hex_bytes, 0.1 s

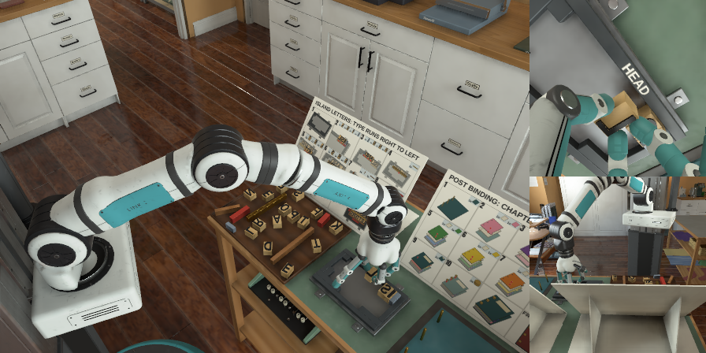R 235 988 680, -1 100 0, 64 1 -77, 22, tips 0 -19 147, 108 -35 134, 11 15 147, -11 15 146, -105 -34 136. Base. Camera 1057, -3 68 73, 100 5 0

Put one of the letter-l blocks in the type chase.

8018097F5800800800E32800800800800800800800800800800800800800800800800800800
